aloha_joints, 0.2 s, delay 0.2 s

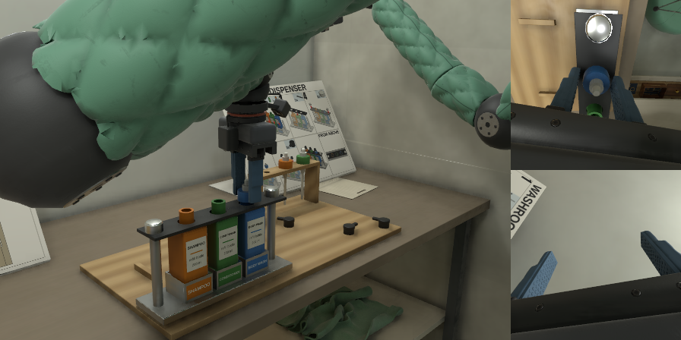R joints 34 11 11 93 66 -80 19, 937 -289 467, 60 76 -25, -18 44 88, 110. L joints 41 46 -65 117 55 -92 140, 612 184 168, -1 0 -100, -98 22 1, 41. Torso joints 944. Base. Camera 7 753 444, 69 -67 -28, -70 -72 0
[0.710, 0.809, -1.129, 2.038, 0.966, -1.612, 2.436, 0.37, 0.585, 0.184, 0.197, 1.620, 1.149, -1.394, 0.328, 1.00, 0.944, 0.000, 0.000, 0.000]

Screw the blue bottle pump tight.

[0.679, 0.797, -1.091, 2.038, 0.946, -1.635, 2.634, 0.37, 0.585, 0.184, 0.197, 1.620, 1.149, -1.394, 0.328, 1.00, 0.944, 0.000, 0.000, 0.000]
